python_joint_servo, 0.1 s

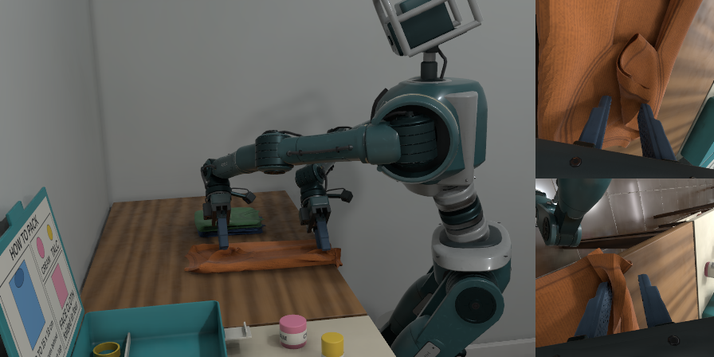R joints 63 27 -93 115 -92 47 -127, 263 77 35, -31 64 -71, -29 64 71, 32. L joints 83 -6 -112 40 89 -107 70, 515 107 38, -26 56 -79, -34 71 61, 32. Torso joints 365. Base. Camera -26 1484 579, 28 -93 -24, -96 -28 -3
right.servo_j([1.108, 0.479, -1.630, 2.000, -1.605, 0.824, -2.214])
right.gripper.move(0.032)
left.servo_j([1.446, -0.102, -1.948, 0.692, 1.556, -1.868, 1.227])
left.gripper.move(0.032)
torso.move(0.365)
base.move(0.000, 0.000, 0.000)

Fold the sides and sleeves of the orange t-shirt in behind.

right.servo_j([1.109, 0.476, -1.629, 2.003, -1.608, 0.824, -2.207])
left.servo_j([1.446, -0.102, -1.948, 0.690, 1.556, -1.869, 1.226])
